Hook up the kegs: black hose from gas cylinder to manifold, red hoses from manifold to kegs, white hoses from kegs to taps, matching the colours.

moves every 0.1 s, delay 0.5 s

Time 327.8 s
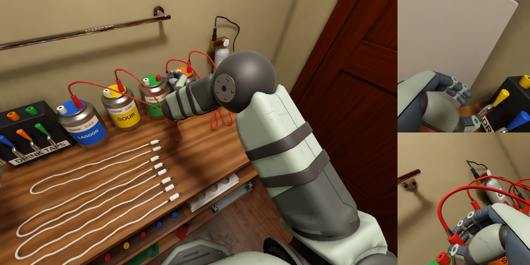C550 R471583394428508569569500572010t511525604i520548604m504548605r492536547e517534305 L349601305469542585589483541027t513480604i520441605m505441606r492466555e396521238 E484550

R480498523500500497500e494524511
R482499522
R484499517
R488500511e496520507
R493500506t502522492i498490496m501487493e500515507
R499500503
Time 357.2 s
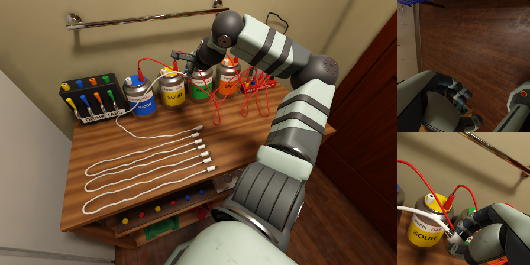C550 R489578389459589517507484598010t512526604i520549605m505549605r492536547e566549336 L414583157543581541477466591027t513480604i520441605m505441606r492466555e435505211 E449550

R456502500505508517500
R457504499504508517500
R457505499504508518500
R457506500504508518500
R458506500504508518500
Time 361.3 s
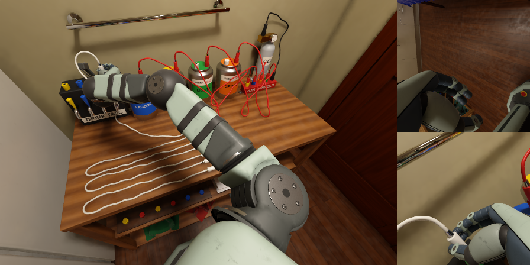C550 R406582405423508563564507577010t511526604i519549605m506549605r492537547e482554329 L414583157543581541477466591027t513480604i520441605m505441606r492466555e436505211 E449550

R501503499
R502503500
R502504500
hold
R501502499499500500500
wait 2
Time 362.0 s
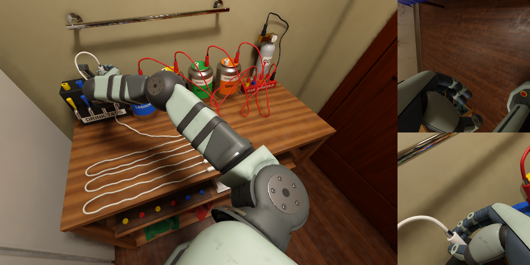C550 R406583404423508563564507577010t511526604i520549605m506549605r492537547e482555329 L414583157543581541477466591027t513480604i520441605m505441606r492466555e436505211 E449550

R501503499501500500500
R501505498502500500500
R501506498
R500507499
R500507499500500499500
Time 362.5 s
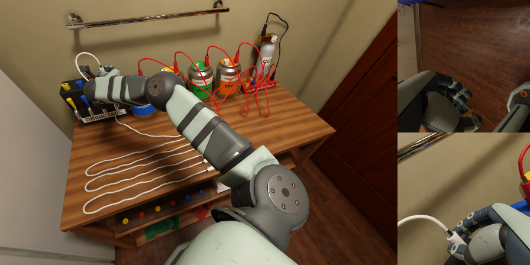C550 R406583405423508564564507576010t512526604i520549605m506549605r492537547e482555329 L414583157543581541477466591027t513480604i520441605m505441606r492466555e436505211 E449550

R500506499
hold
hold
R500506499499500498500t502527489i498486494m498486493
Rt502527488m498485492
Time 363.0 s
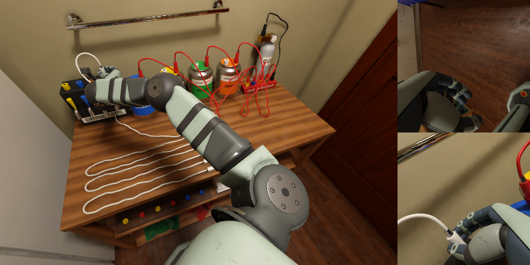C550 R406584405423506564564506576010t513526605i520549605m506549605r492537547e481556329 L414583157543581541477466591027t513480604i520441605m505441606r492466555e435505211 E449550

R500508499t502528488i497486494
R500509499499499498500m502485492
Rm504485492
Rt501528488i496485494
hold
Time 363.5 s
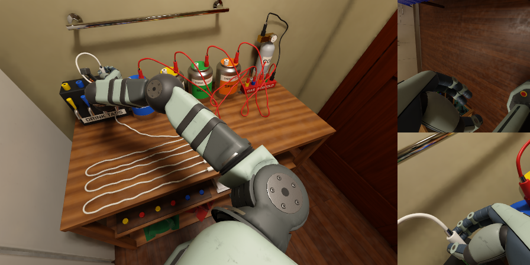C550 R406584405424506564565504576010t513526604i520549605m505549605r492537547e481557329 L414583157543581541477466591027t513480604i520441605m505441606r492466555e435505211 E449550

hold
R501502499
R501498499t499521492i499488495m500489495
Rt499507498i500496499m500496499
Rt501500500i500501500m499500500
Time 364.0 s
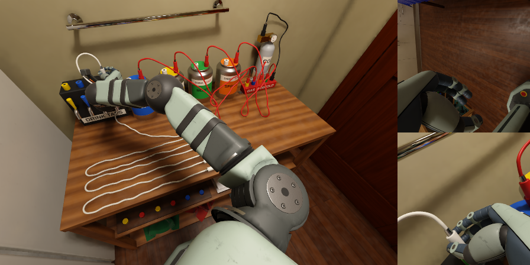C550 R406585405424507564564503576010t514526605i520549605m504549605r492537547e481557329 L414583157543581541477466591027t513480604i520441605m505441606r492466555e435505211 E449550

R502499499t501500500m500501500
Rt501500500i500501500
Rt500500499i500501500m500500499
Rt500498499i500503499m500502499
Rt500494499i500507499m500507499r500499502
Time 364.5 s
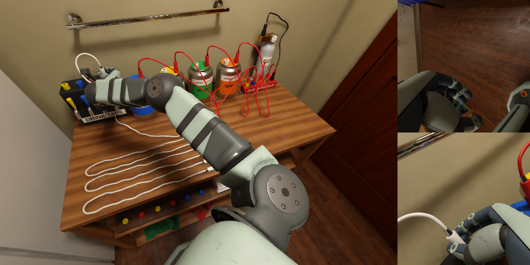C550 R406585404423508564564504577011t513526605i518549605m505549606r492537547e482556329 L414583157543581541477466591027t513480604i520441605m505441606r492466555e436505211 E449550

Rt499495500i501506500m500507500r500498505
Rt499498500m501505500r500498505
R501499500t499501500r500498505
R501496499i501500500m501500500r500499504
R501493497i501500500
R501494498r500500502
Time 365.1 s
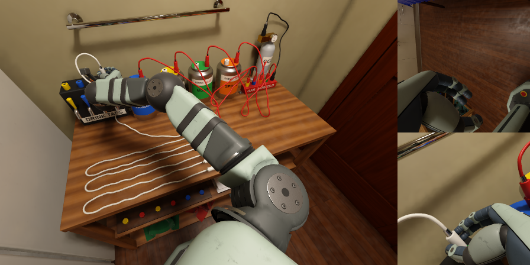C550 R406585404423508564564504577019t514522604i518553605m504553605r492536547e482556329 L414583157543581541477466591027t513480604i520441605m505441606r492466555e436505211 E449550

R501497499
hold
hold
R501494500t500501500i500499500m500499500
R501488500t500503500i500498500m500498500
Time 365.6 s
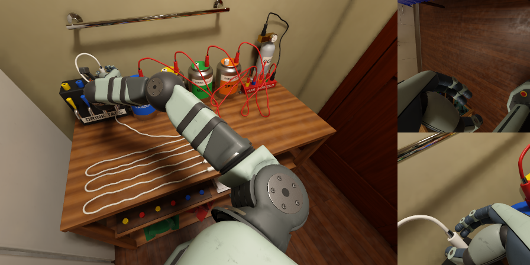C550 R406583404423508564564504577024t513521604i520557605m506558605r492534554e482555329 L414583157543581541477466591027t513480604i520441605m505441606r492466555e436505211 E449550

R501484500t501510498i499495499m500495499r500500498
R501486500t500501500i500499500m500499500r500501500
R501490500i500502500m500501500r500500501
Rt499495501r500500501
hold
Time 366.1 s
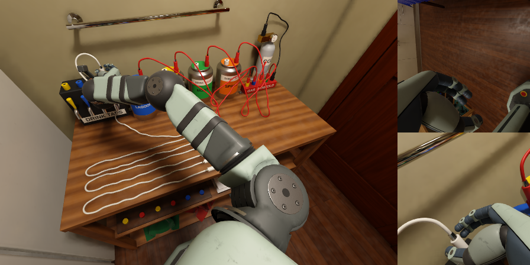C550 R406581404423508564564504577023t513521604i520557605m506557605r492534555e482555329 L414583157543581541477466591027t513480604i520441605m505441606r492466555e436505211 E449550

R502500499t500500501i500499500m500498500
Rt500505500i500496500m500495500
hold
Rt500506500i500496500m500495500
Rt500504500i500496500m500495500
Rt500504500i500496500m500495500
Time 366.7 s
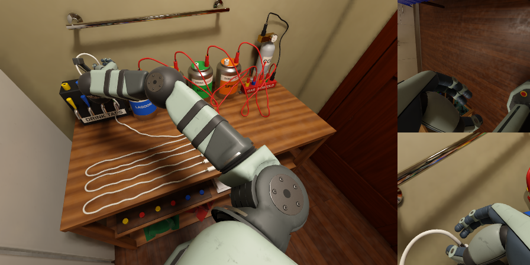C550 R406577404423508564564504577022t513522604i520557605m506557605r492534555e482552328 L414583157543581541477466591027t513480604i520441605m505441606r492466555e436505211 E449550

Rt500504500i500495500m500495500
Rt500504500i500495500m500495500
Rt500505500i500495500m499500500
Rt500506499i500495500
Rt500507500i500495500
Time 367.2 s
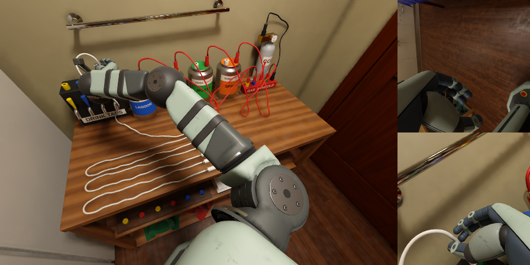C550 R406577404423508564564504577009t513529605i520551605m506549605r492534555e483552328 L414583157543581541477466591027t513480604i520441605m505441606r492466555e436505211 E449550

Rt499508499i500494499
Rt499503499i500493498
Rt500515495i498492497m500493497r500500499
Rt501524490i496489495m500489495r500500497
Rt502532485i495486494m499487493
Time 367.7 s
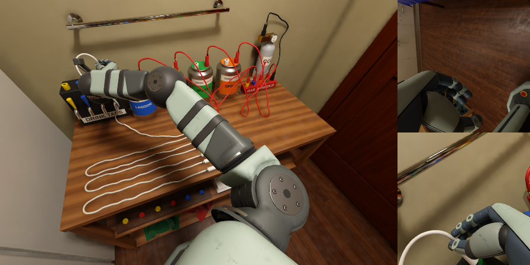C550 R406577404423508564564504577004t513531605i520545606m505549606r492534555e483552328 L414583157543581541477466591027t513480604i520441605m505441606r492466555e436505211 E449550

Rt501526489i496488495m499490495
R501504499t502520493i498490496m501493497r500500498
R501511499t502514496i501492498m503496499r500500498
R501512499t500514496r500501498
R500515499i498493498m500496499r500501500
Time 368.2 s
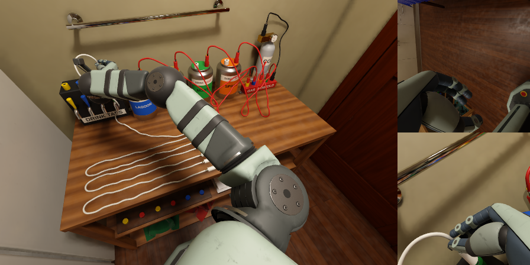C550 R406577404423508564564504577001t514531606i521544606m505546605r492534554e483552328 L414583157543581541477466591027t513480604i520441605m505441606r492466555e436505211 E449550

R499518500
R499520501
R499522501i497492497
R499525500
R498528500
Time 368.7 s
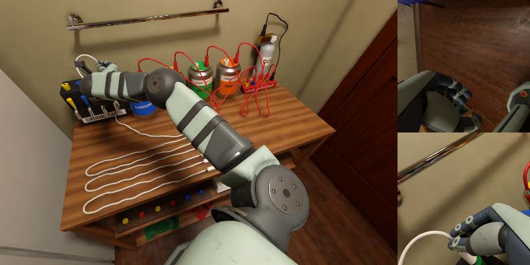C550 R406578404423506564564504577001t514532606i521545606m505546605r492534551e482553329 L414584157543581541477466591027t513480604i520441605m505441606r492466555e435505211 E449550

R498530500
hold
R496522501m498491496
hold
R495515502
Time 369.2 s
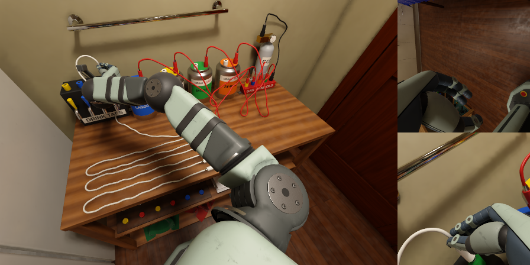C549 R405580405424504565565503576002t517533606i522546607m506548606r492535551e480556330 L413584157543580541477466591027t513480604i520441605m505441606r492466555e434505212 E449550

R496510502
R496504502
R497499503
R498494503
R498489502
R498486502r500499501
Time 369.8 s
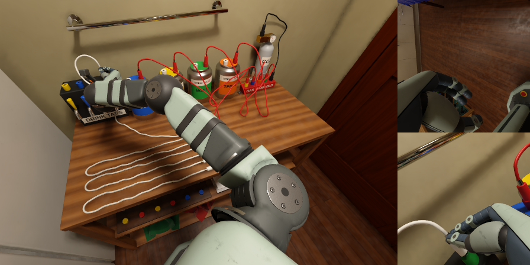C549 R405583404424505565565503576000t521535605i521544606m506550607r492535551e480557330 L413584157543581541477466591027t513480604i520441605m505441606r492466555e434505212 E449550

R498487502t498505498i499500500m500497498
R498490502t501493500i500510501m500504499r500499503
Rt503486500i501517502m500509499r500500503
R500496501t504484500i501517500m500511500r500500503
Rt501489499i501519500
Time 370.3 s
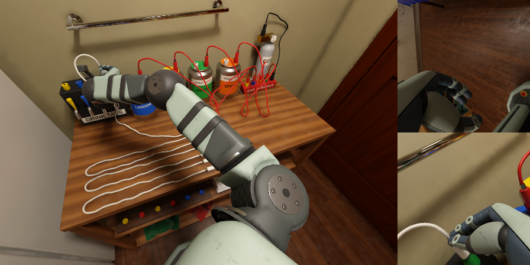C550 R406581404423508564564503577000t515535606i520542605m505549606r492535551e482554329 L413583157543581541477466591027t513480604i520441605m505441606r492466555e435505211 E449550

Ri500509499m500503500
Rt500499500i500502500
hold
hold
R502499499i500499500
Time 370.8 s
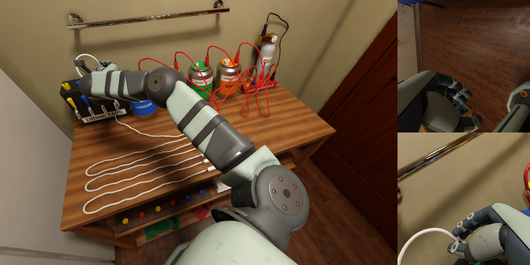C550 R406578404423508564564504577017t512525605i520552606m505556605r492534555e483552329 L414583157543581541477466591027t513480604i520441605m505441606r492466555e436505211 E449550

Ri500499500
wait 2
R506499497
R511500492
R517500487
R522501483
R526504480
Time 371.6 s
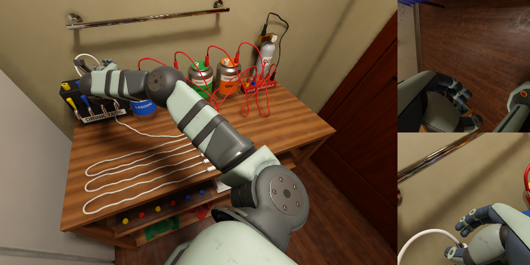C550 R406578404423508564564504577026t513520605i520559605m505559605r492534556e483552329 L414583157543581541477466591027t513480604i520441605m505441606r492466555e436505211 E449550

R527507479
R524507481
R519505485
R511503491
hold
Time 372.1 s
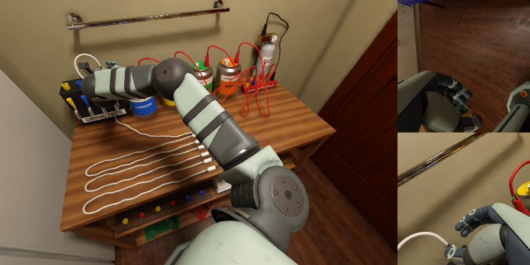C550 R412578399423508564564504577026t513520605i520559605m505559605r492534556e488548332 L414583157543581541477466591027t513480604i520441605m505441606r492466555e436505211 E449550

hold
hold
hold
hold
R501500500
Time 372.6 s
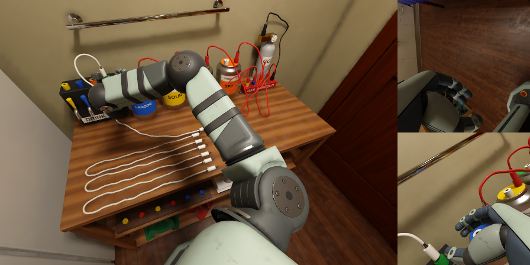C550 R422581390423508563564504577026t513520605i520559605m505559605r492534556e494547335 L414583157543581541477466591027t513480604i520441605m505441606r492466555e436505211 E449550

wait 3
R494500504
R487500510
R480501517
R476502521
R476502521
R478501518
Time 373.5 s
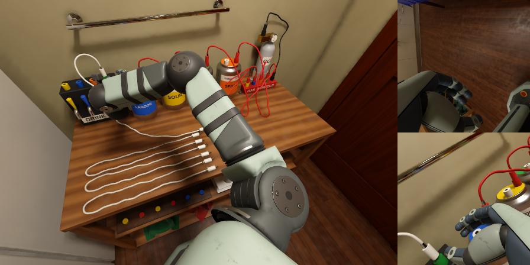C550 R422581391423508564564504577026t513520605i520559605m505559605r492534556e494547335 L414583157543581541477466591027t513480604i520441605m505441606r492466555e436505211 E449550

R483501513
R489502509
R495500505
R499500501
hold
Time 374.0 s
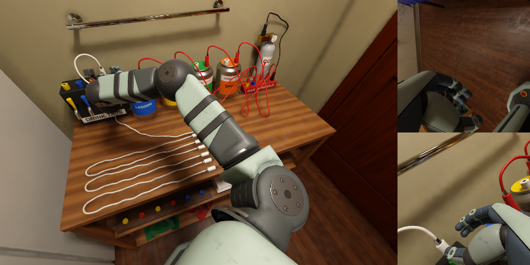C550 R412582400424508564564504576026t513520605i520559605m505559605r492534556e487551332 L414583157543581541477466591027t513480604i520441605m505441606r492466555e436505211 E449550

hold
R502493499t500502500i500499500m500498500
R502487499t500504499m500499500
R501484498t501512497i499495499m500495498r500500498
R501486498t500501500i500501500m500499500r499500500
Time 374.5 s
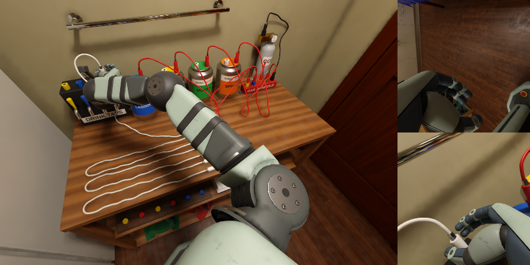C550 R406583404423508564564504577026t513520605i520559605m505559605r492534556e482555329 L414583157543581541477466591027t513480604i520441605m505441606r492466555e436505211 E449550

R501491499t500506498i500497499m500497499r500500499
Rt499494501i500501501m500501501r500500501
hold
Rt499497502i500501501m500500501
Rt500503501i500497500m500496500
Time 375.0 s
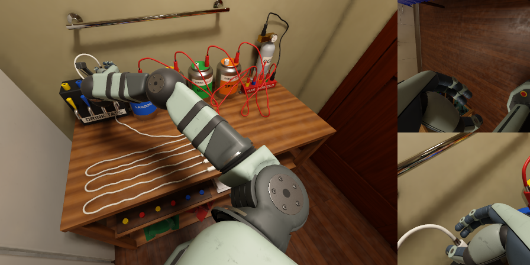C550 R406579404423508564564504577020t513525604i520557605m505557605r492534555e483553329 L414583157543581541477466591027t513480604i520441605m505441606r492466555e436505211 E449550

Ri500494500m500495500
Rt500506500i500494500m500495500
Rt500506500i500494500m500495500
Rt500505500i500494500m500495500
Rt500506500i500494500m500495500
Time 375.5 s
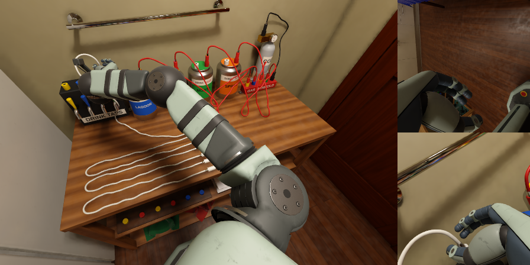C550 R406577404423508564564504577021t512523604i520557606m505556605r492534555e483552329 L414583157543581541477466591027t513480604i520441605m505441606r492466555e436505211 E449550

Rt500506500i500494500m500499500
Rt500507499i500493499
R501500500t500509499i500492498m500500499
R501501501t500510497i499494498m500495498
R501505501t501520492i497490496m499491496r500500498
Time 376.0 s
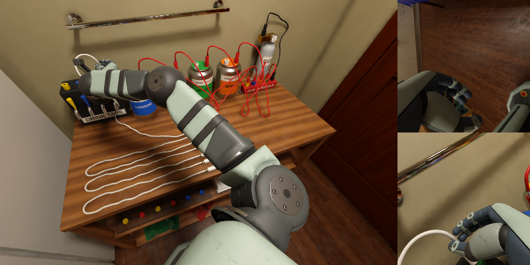C550 R406577404423508564564504577006t513531605i520549606m505549605r492534555e483552329 L414583157543581541477466591027t513480604i520441605m505441606r492466555e436505211 E449550

R501509500t500523492i496488495m499489496
R500512499t500517495i497490497m499493498r500500497
R499515499t499514496i497491497
R499519500m499494498r500501498
R499522501t498514496
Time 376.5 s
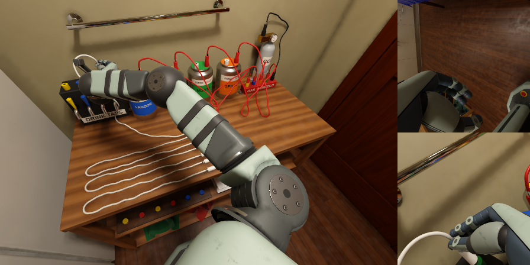C550 R406577404423508564564504577002t514532606i522545606m506548605r492534555e483552329 L414583157543581541477466591027t513480604i520441605m505441606r492466555e436505211 E449550

R498524500m499493498
R497527500t497516495i495489496m499492497
R497531500t496517494m499491496
R497534500t496518494i494488496m499490496
R496533500t496519493i494486495r500500499
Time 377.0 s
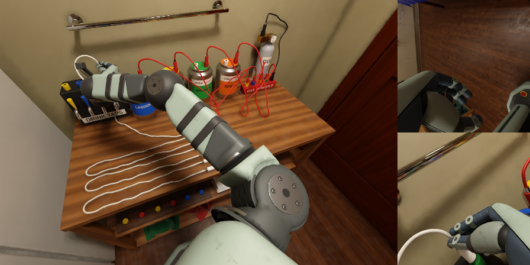C549 R405579405423505564564504576001t517533606i524546607m506547606r492534552e481554330 L414584157543581541477466591027t513480604i520441605m505441606r492466555e435505212 E449550

Rt495519493m497487495
R495527502t495521492i494485494
Rt494522492m496485494r500500499
R494525501495499497500t494524491i491484494m497484493
Rt491525491m498483492r500500499
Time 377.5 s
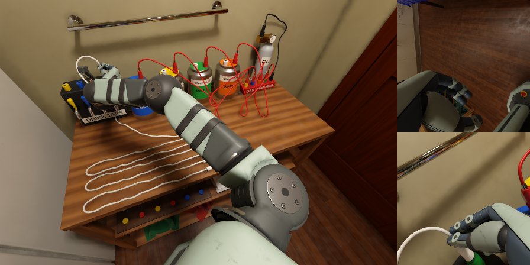C549 R405581405424503565565503576002t519534606i524548607m507549607r492535551e479557330 L413584158543580541477466591027t513480604i520441605m505441606r492466555e434505213 E449550

R495521500t491526490i490483494m498482491
R496522500t491527489r500501499
R496522501t492528489i492482493m502481491r500501499
R495522502t492529488i497481492m505482491r500501499
Rt490531487i495482492m505482491r500500499
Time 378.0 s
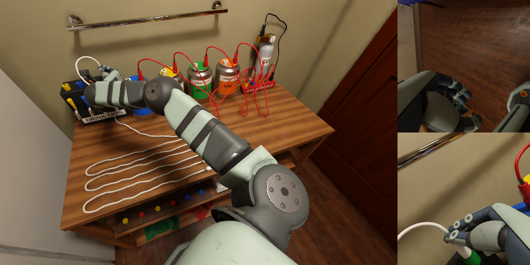C549 R405583405424504565565503576003t525534606i526547607m506551609r492535550e479558330 L413584158543581541477466591027t513480604i520441605m505441606r492466555e434505212 E449550

R493516500r500500499
R494510500t487533486r500500499
R495504500
R495498500m500482491
R496492500r500500499
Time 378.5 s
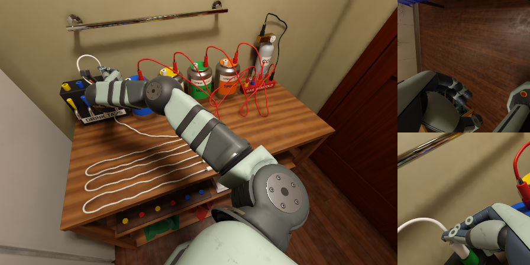C549 R405584405424504565565503576001t529533605i524545606m501548607r492536549e479558330 L413584157543581541477466591027t513480604i520441605m505441606r492466555e434505212 E449550

R497486500
R497481500t490532487m499483491
R497481499t488522492i496490496m500490494r500500502
R497482499t486502498i498503499m500502497r500498505
R497483499t486489499i499513500m500510498r500499506
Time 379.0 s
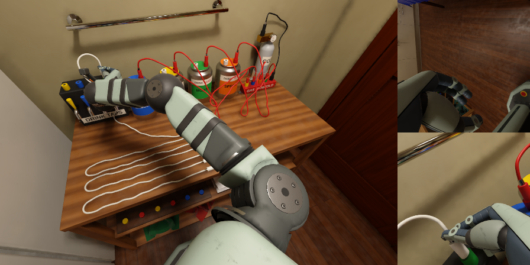C550 R406583404424507565565503576000t530534605i523545606m504548607r492536548e481556329 L413583157543581541477466591027t513480604i520441605m505441606r492466555e435505211 E449550

Rt489489498i499516500m500512500
Rt496487498i499517500m499511501r500499504
R501501500t498493499i500507499m499504500r500499503
Rt500498500i500502500
R506499497i500499500
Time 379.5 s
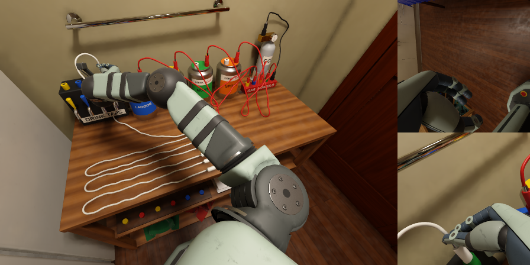C550 R406580404424510564564503576002t523530607i520543605m506547606r492535549e483553329 L414583157543581541477466591027t513480604i520441605m505441606r492466555e436505210 E449550

R509499493
R515500488i500499500
R520501485
R525503481
R527507479
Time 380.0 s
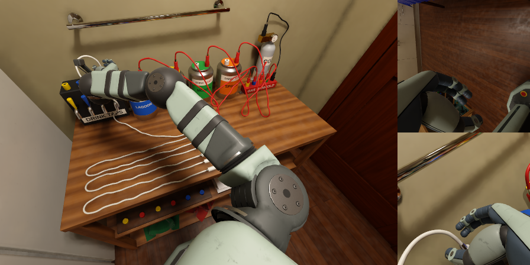C550 R406578404423508564564504576028t512519604i520560605m505559605r492534555e483553329 L414583157543581541477466591027t513480604i520441605m505441606r492466555e436505211 E449550

R525507480
R521506483
R514504489
hold
hold
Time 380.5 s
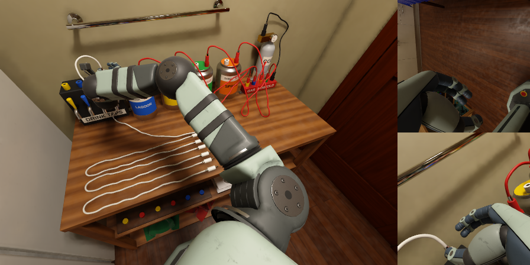C550 R414579398423508564564504577027t512519605i520559605m505559605r492534555e489548332 L414583157543581541477466591027t513480604i520441605m505441606r492466555e436505211 E449550

hold
R509497492
R518494485e502487496
R525491478500499499500e495464479
R530488475e492451465
